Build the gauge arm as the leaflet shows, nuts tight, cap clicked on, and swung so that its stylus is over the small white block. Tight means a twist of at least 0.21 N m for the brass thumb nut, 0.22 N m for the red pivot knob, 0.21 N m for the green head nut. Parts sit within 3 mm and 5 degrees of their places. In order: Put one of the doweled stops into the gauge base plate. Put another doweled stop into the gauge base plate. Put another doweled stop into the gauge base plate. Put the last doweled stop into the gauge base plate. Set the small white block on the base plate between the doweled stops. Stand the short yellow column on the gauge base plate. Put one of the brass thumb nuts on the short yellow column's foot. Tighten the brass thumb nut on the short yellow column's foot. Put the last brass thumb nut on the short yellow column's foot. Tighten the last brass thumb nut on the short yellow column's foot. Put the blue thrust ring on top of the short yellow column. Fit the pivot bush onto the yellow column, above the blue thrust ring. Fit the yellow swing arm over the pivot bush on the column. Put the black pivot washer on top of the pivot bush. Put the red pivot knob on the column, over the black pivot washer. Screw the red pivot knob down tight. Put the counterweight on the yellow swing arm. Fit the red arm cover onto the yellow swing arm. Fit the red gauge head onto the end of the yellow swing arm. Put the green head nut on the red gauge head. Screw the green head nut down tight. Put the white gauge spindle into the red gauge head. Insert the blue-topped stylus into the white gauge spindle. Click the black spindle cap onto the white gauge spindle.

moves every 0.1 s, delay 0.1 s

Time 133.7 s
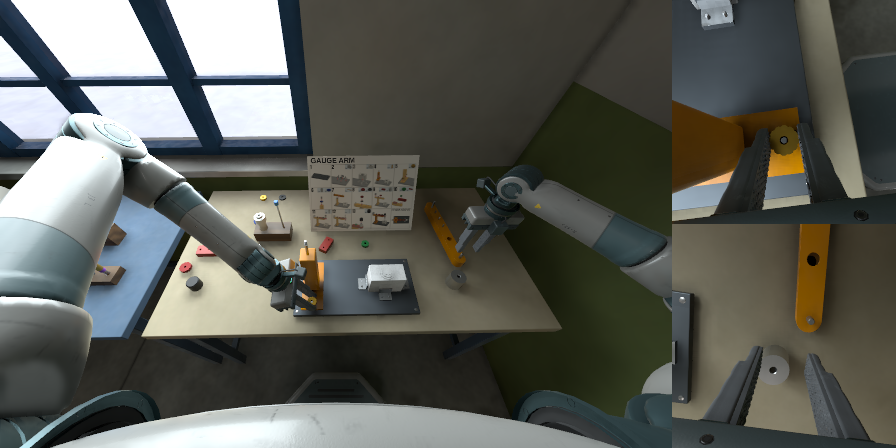C550 R608651351500600500600500502046e654586280 L485678318542591501503500400030e402554334 E500550

L499497500500494500508e486512493
L499498500500485500500
L498499499500468500500
L498500500500453500500
L498500501501440500500
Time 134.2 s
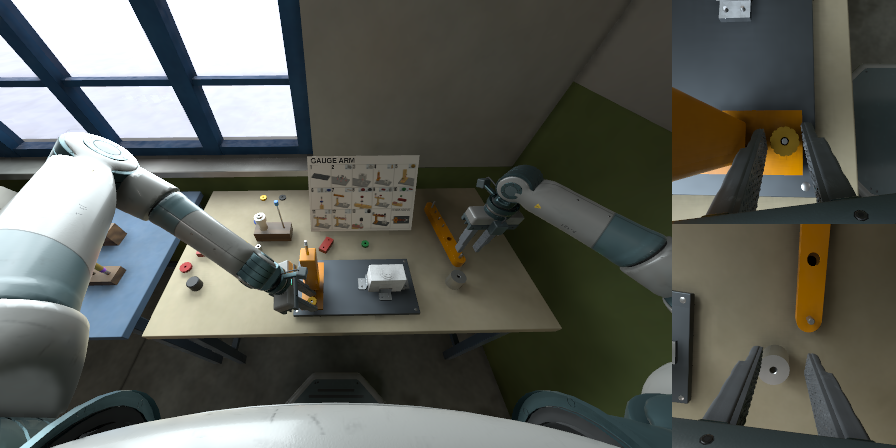C550 R608651351500600500600500502046e654586280 L485677318540591512529499404038e393566329 E500550

L497499502501432499500
L497499502501428499500
L497498502501426499500
L497498501501428500500
L497499500502430500500e554562491
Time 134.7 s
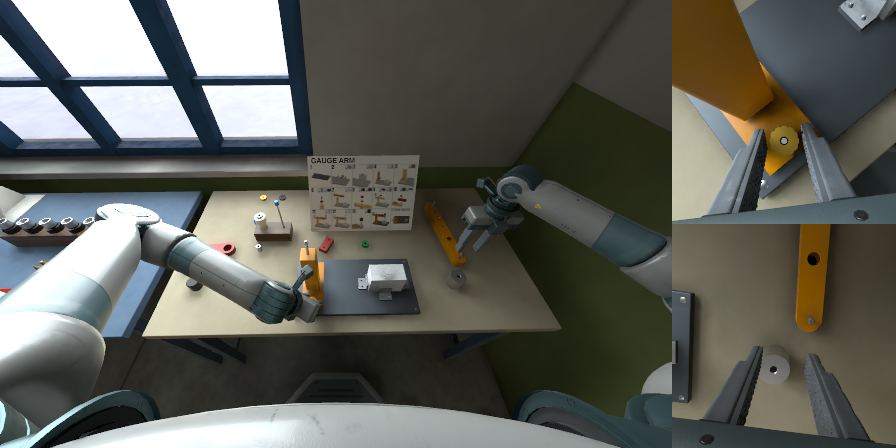C550 R608651351500600500600500502046e654586280 L484677319518591537591499459038e394592322 E500550

L497499499502430501500
L497499498501429501500e557548490
L497499497501428501500e556529500
L497499496501427501500e552505513
L498498496501429501500e546484524
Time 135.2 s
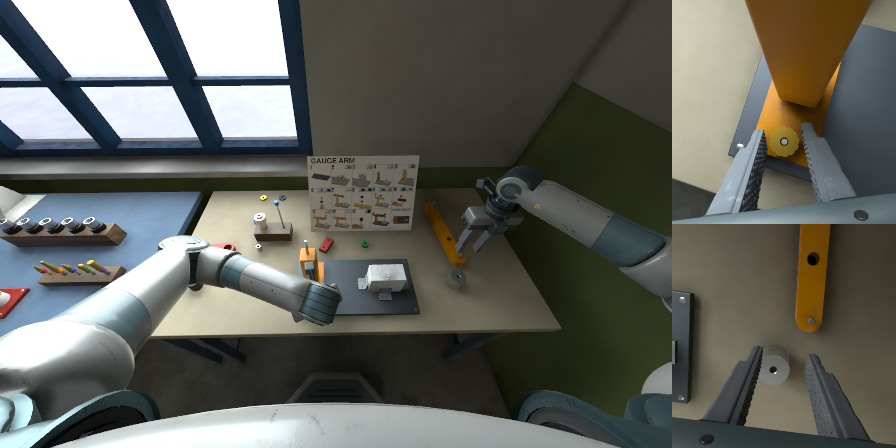C550 R608652351500600500600500502046e654586280 L483678319475591533580500561038e418614319 E500550

L499498497501433501500e536471528
L500498497500444500500e525469525
L500498498500458500500e515473519
L499498498500474500500
hold
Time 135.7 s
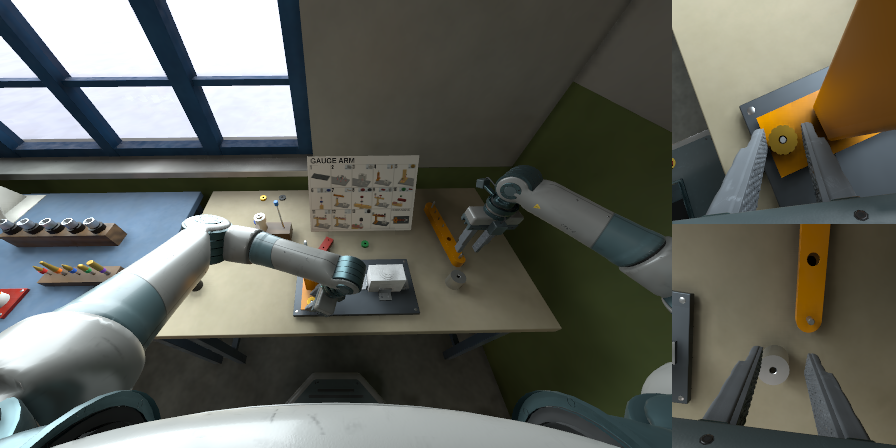C550 R608652351500600500600500502046e654586280 L483677318458591508519500598038e428604328 E500550

hold
hold
hold
L499500499500508500463e504488507
L499500499500518500500
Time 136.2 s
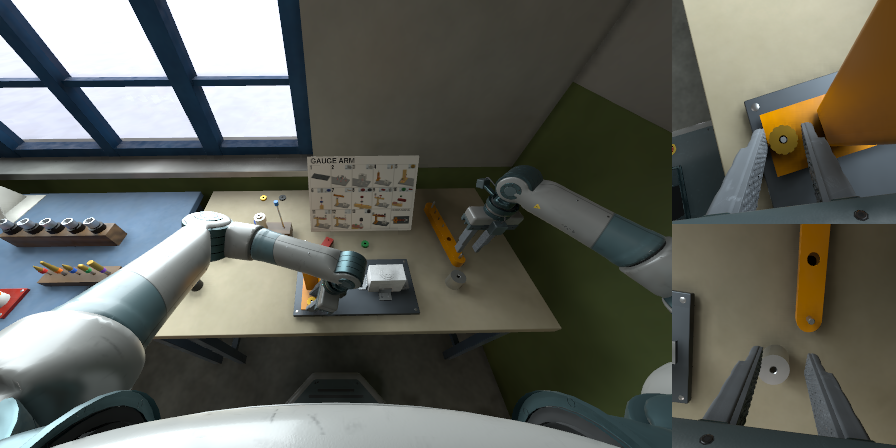C550 R608652351500600500600500502046e654586280 L483677318458591507516500599029e428603328 E500550

L499500501501536500500
L500500501501552500500
L500500502500565500500e500468515
L501500502500572500500
L502500502500575500500
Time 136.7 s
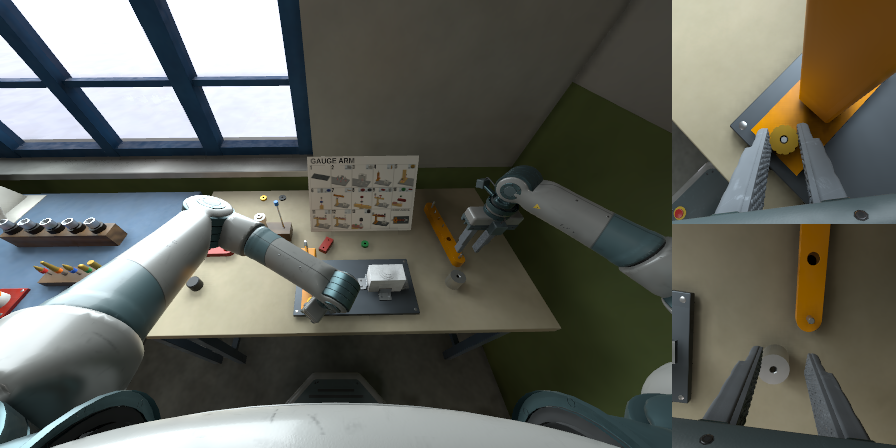C550 R608652352500600500600500502046e654586281 L483678319473591532575499566029e429593334 E500550

L502500501500576500500e482451514
L502500501500576501500
L502500500500576501500
L502500499500575501500
L502500499500573501500e463444501
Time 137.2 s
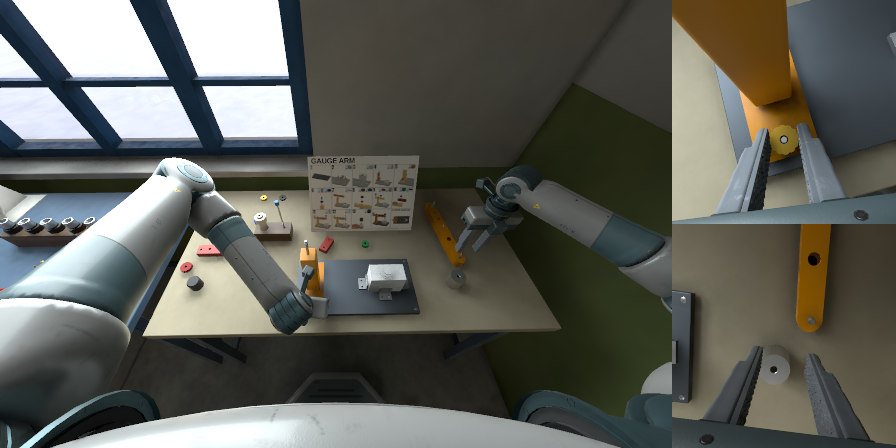C550 R608652352500600500600500502046e654586281 L484678319515590540594499467029e420572339 E500550

L502500498500569501500e453456494
L501500498501565501500e452468489
L501499498501556500500e461476489
L500499498501545499500e474483491
L500499499501530499500e485488495
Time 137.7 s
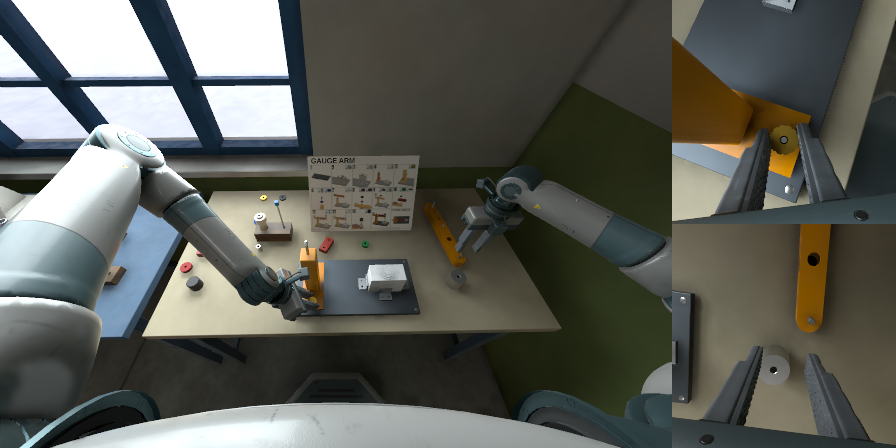C550 R608652351500600500600500502046e655586280 L485678318539591515537500407029e404557335 E500550

hold
hold
hold
hold
hold
L500499499501505500500e498498500
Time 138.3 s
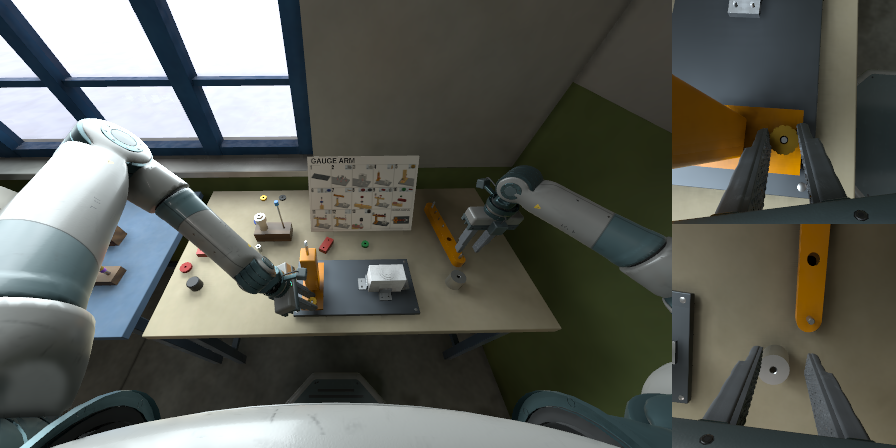C550 R608652351500600500600500502046e654586280 L485678318541591510523500403029e403556335 E500550

L500499499501509500500e496498499
L500499499501513500500e498497499
L500499499501513500500e498495500
L500499499501510500500
hold
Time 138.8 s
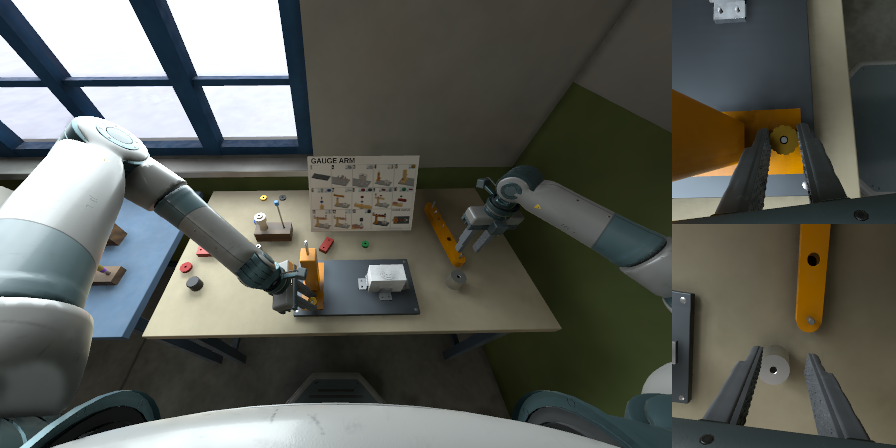C550 R608652351500600500600500502046e654586280 L485678318542591504509500400029e402554335 E500550

hold
hold
hold
L500499499500500500514
L500499499500500500512
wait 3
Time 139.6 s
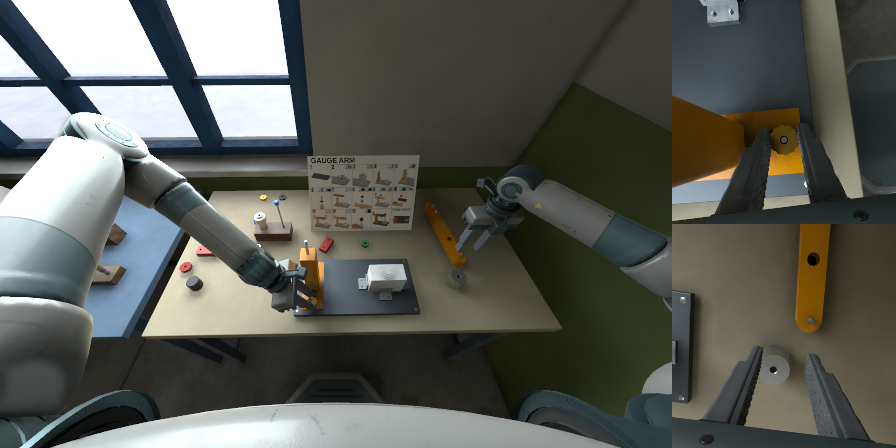C550 R608651351500600500600500502046e654586280 L485677318542591503507500400029e402554335 E500550

hold
L499499499
hold
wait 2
L499500500501492499497e481518491
L499500500501482499500e465538481
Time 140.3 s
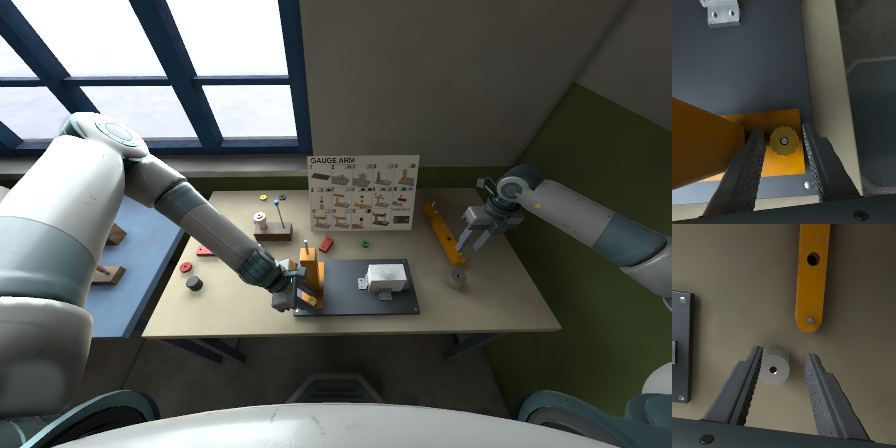C550 R608651351500600500600500502046e654586280 L485677318542591503507500400041e402554334 E500550

L498500499500469499500e454560470
L496500500500458500500
L496500501500448500500
L496499502501438500500
L497499502501430500500
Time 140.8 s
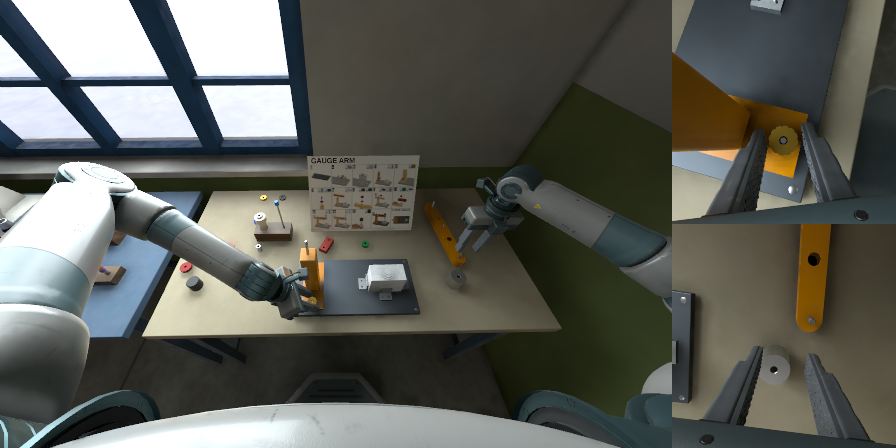C550 R608651351500600500600500502046e655586280 L485678318536591522554500416038e390580324 E500550

L497499501501426499500
L497498500501431499500e545568489
L497498499501444500500
L498498499502461500500e534531498
L499499499502478500500
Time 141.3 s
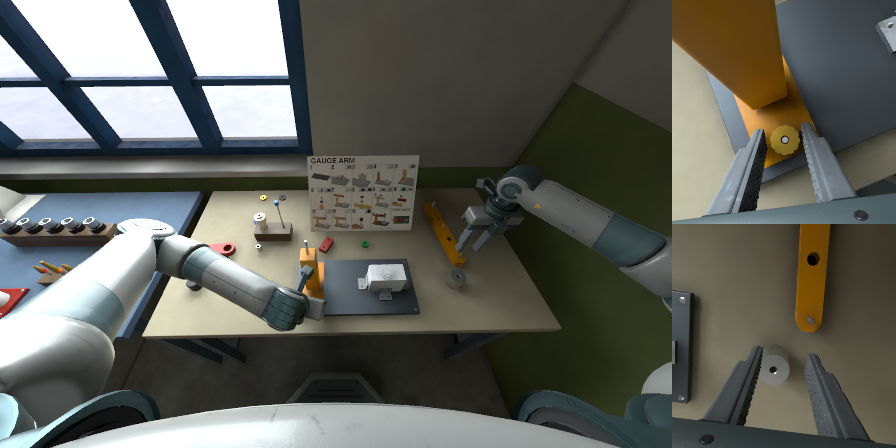C550 R608652351500600500600500502046e654586280 L484678319505591541599499489038e403605319 E500550

hold
hold
hold
hold
L499500499500508500462
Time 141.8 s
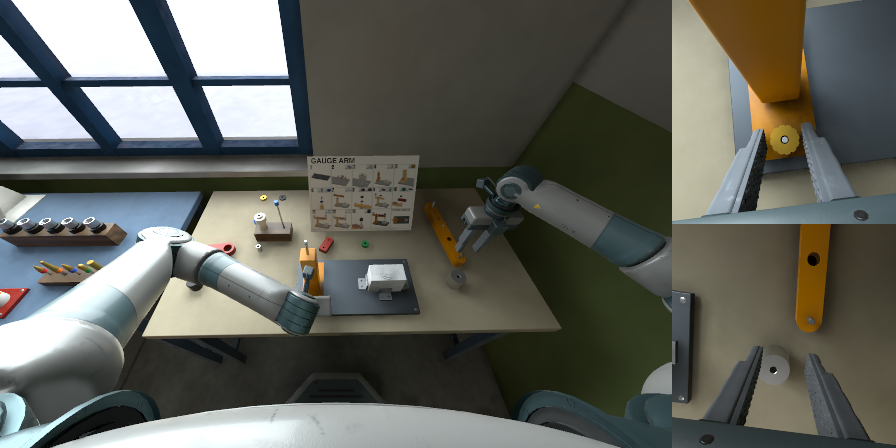C550 R608652351500600500600500502046e654586280 L484678319499590543600499503038e405607319 E500550

L500500499500518500500
L500499500500535501500
L501499500500551501500
L501500499500563501500
L501499498500566501500
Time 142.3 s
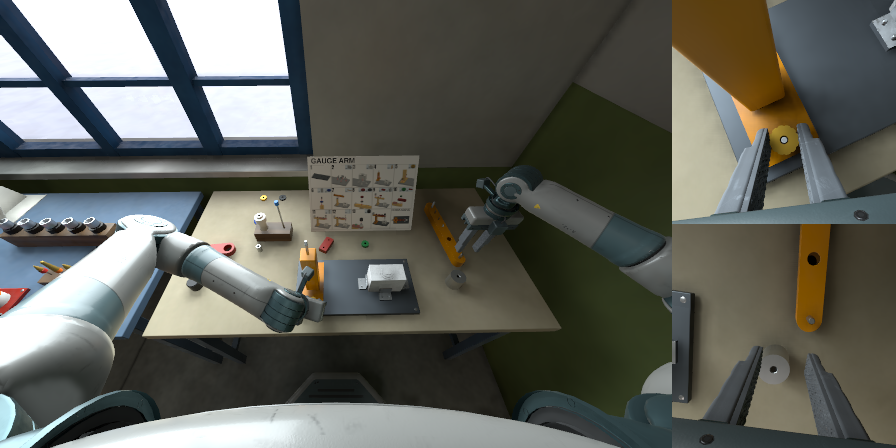C550 R608652352500600500600500502046e654586280 L485678319519590538590500456030e396594322 E500550

L500499497500556500500e471442507
L499498497500542501500e479460503
L498497498500525500500
hold
hold
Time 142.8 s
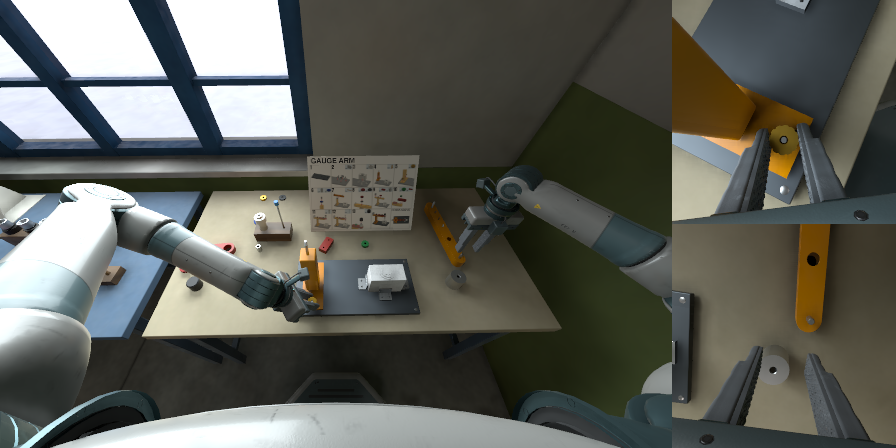C550 R608652351500600500600500502046e654586280 L485678318536591522554499416029e387579323 E500550

hold
hold
hold
L499497500501505500500
L499497499501510500500e497493500
L499497499501514500500e495493498
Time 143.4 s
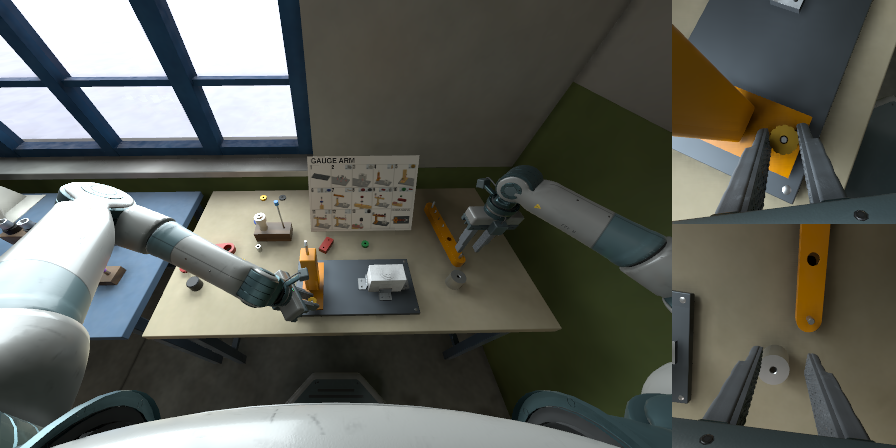C550 R608652351500600500600500502046e654586280 L485678318537591521550500413029e387578323 E500550

L499497499501514500500
L499498499500511500500
hold
L499498500
hold
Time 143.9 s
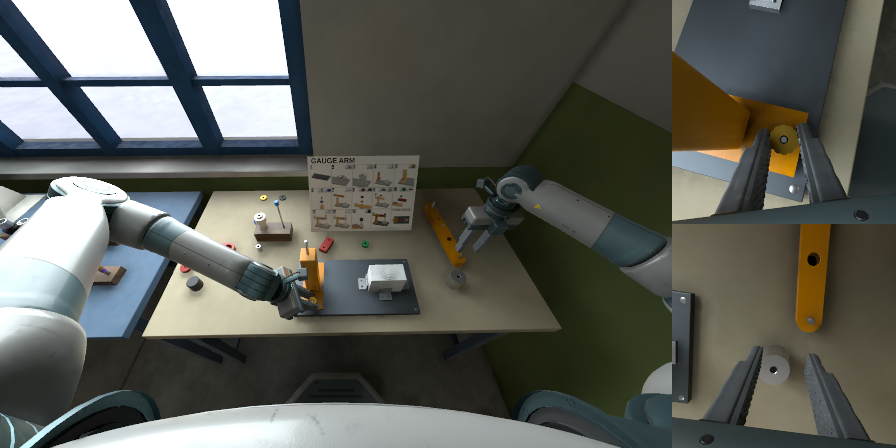C550 R608652351500600500600500502046e654586280 L485678318539591516538500408029e386576323 E500550

hold
hold
L499498500501500500515
L499498500501500500512
hold
hold
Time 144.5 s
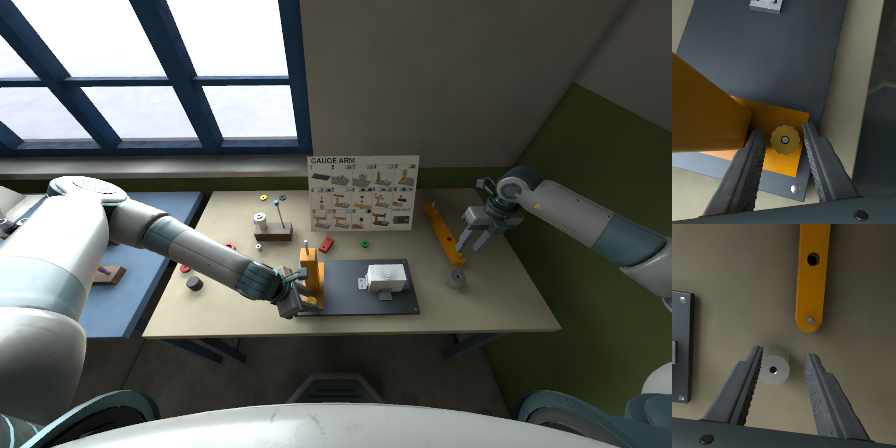C550 R608652351500600500600500502046e654586280 L485678318539591516538500408041e386576323 E500550

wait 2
L499499498500504500460
L499499498500509500500
L499499499500513500500
L499499499500514500500
hold
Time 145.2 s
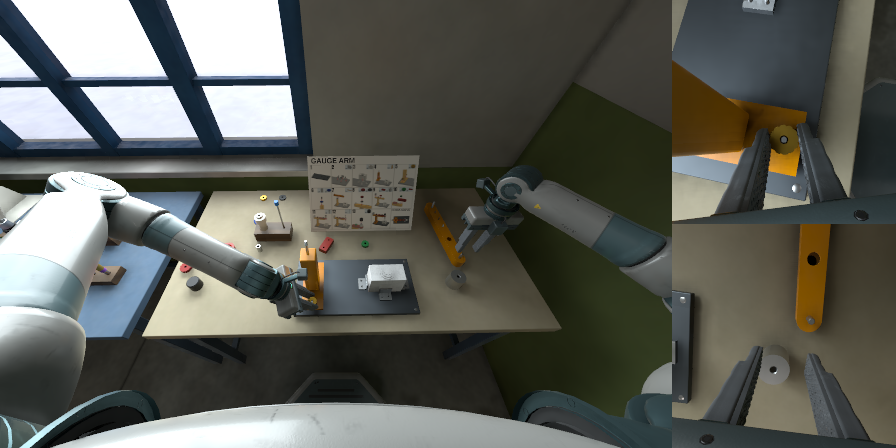C550 R608652351500600500600500502046e654586280 L485678318540591513530500405030e387572325 E500550

hold
L499499500501503500500
hold
hold
hold
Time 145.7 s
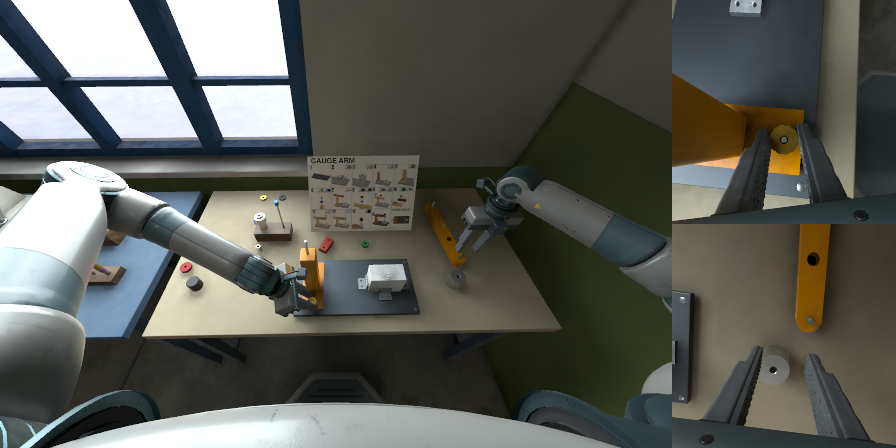C550 R608652351500600500600500502046e654586280 L485678318541591510524500403029e388570326 E500550

L499499500500501500515
L499499500500501500512
hold
hold
hold
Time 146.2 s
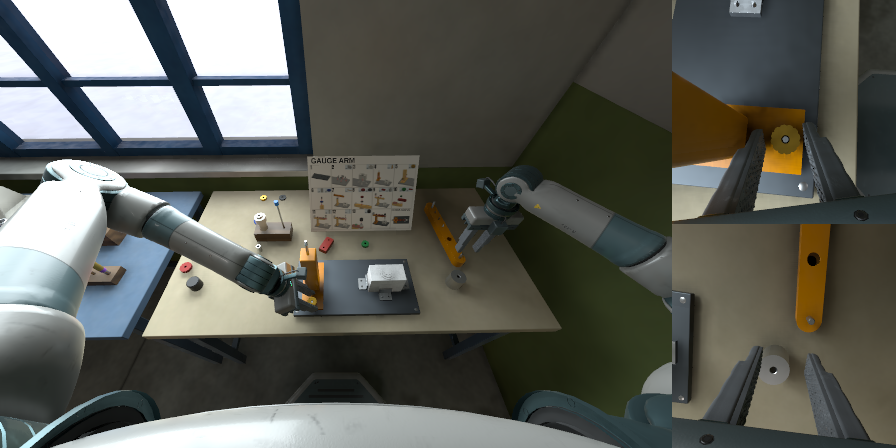C550 R608652351500600500600500502046e654586280 L485678318541591510523500403041e388569326 E500550

hold
hold
hold
L500499498
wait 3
L499493499500500500503
L498484498
L491471496e485481494
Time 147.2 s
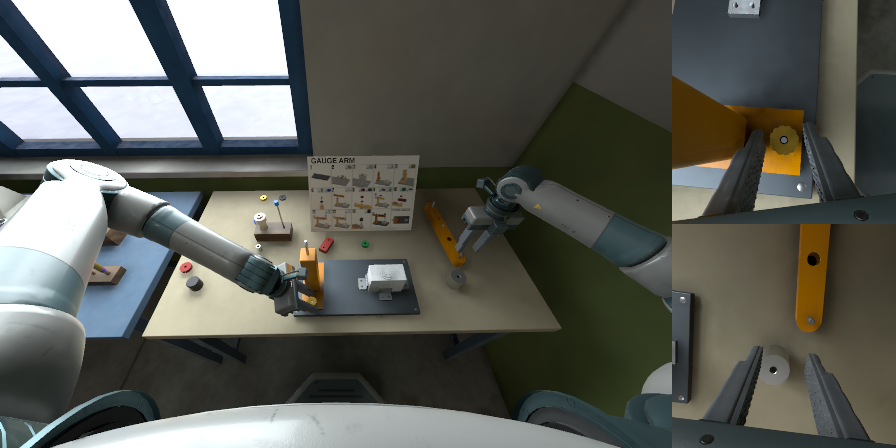C550 R608652351500600500600500502046e654586280 L485677318541591510523500403044e388569326 E500550

L480463492e470479483
L460465486e450476468
L442473482501499500500e438474455
L429481490500494500500e433471444
L426485503500487499500e431479431
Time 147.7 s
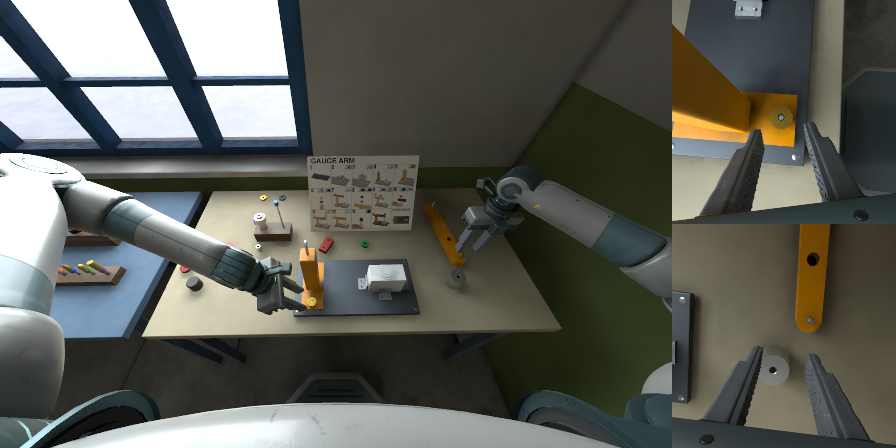C550 R608652351500600500600500502046e654586280 L472665314541591510524500403044e369559313 E500550

L429487523500474499500e439493427
L433489537500462500500e448507429
L437490548500454500500e463511442
L440490554500450500500
L441490556500449500500
